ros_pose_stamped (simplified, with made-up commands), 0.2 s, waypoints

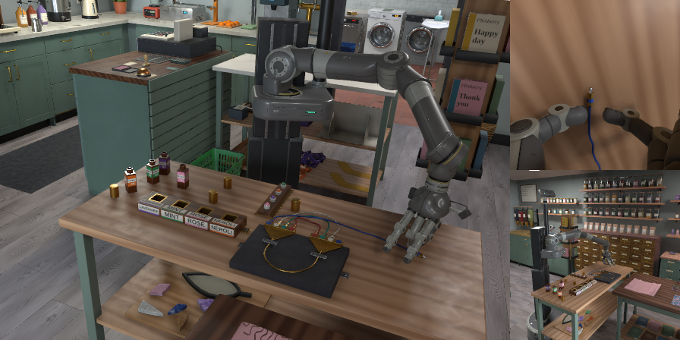R 658 342 38, 7 -9 -99, 64 -76 12, 20, tips 0 -23 158, 30 125 157, 0 21 160, -30 125 157. Base. Camera 1697 -201 746, -90 6 -42, 5 100 5
pose: {position: {x: 0.6581, y: 0.3419, z: 0.0377}, orientation: {x: 0.937, y: 0.344, z: 0.017, w: 0.055}}
gripper: {position: 0.0203}
thumb: {thumb_x: 0.0000, thumb_y: -0.0227, thumb_z: 0.1580}
index: {index_x: 0.0303, index_y: 0.1249, index_z: 0.1568}
middle: {middle_x: 0.0000, middle_y: 0.0209, middle_z: 0.1601}
ring: {ring_x: -0.0303, ring_y: 0.1245, ring_z: 0.1569}
base: {forward: 0.0000, left: 0.0000, turn_left: 0.000}

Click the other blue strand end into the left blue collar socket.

pose: {position: {x: 0.6578, y: 0.3419, z: 0.0384}, orientation: {x: 0.937, y: 0.344, z: 0.019, w: 0.053}}
gripper: {position: 0.0199}
thumb: {thumb_x: 0.0000, thumb_y: -0.0228, thumb_z: 0.1579}
index: {index_x: 0.0303, index_y: 0.1249, index_z: 0.1569}
middle: {middle_x: 0.0000, middle_y: 0.0210, middle_z: 0.1600}
ring: {ring_x: -0.0303, ring_y: 0.1241, ring_z: 0.1573}
base: {forward: 0.0001, left: 0.0000, turn_left: 0.000}
